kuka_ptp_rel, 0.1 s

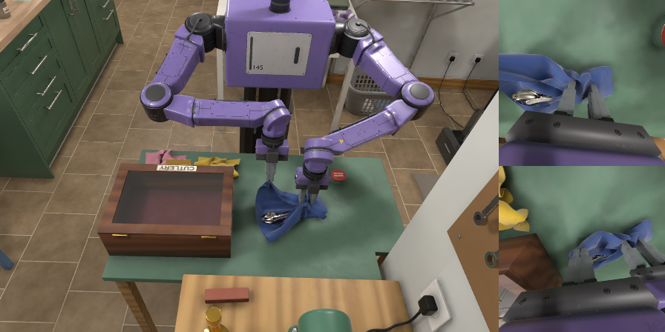R joints 72 27 93 114 -86 -110 123, 426 -18 102, 25 0 -97, 0 100 0, 2. L joints 75 36 86 101 -75 -96 95, 470 103 50, 0 0 -100, 1 100 0, 26. Torso joints 834. Base. Camera 1150 -117 931, -68 3 -73, 0 100 4

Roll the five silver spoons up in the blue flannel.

R: GRIP(0.0)
L: PTP_REL {A1 0.62, A2 0.60, A3 0.26, A4 0.22, A5 0.89, A6 -0.55, A7 -1.55}
L: GRIP(31.4)
